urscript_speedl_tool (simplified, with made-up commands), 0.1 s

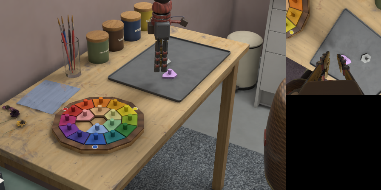R 59 782 1461, -1 100 0, -8 0 100, 27. Base. Camera 1721, 0 53 85, 100 0 0

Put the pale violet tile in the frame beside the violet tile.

speedl(in_tool([-0.102, 0.138, -0.002, -0.02, 0.01, 0.22]), a=5)
rq_move(202)
set_base([0.000, 0.000, 0.00])
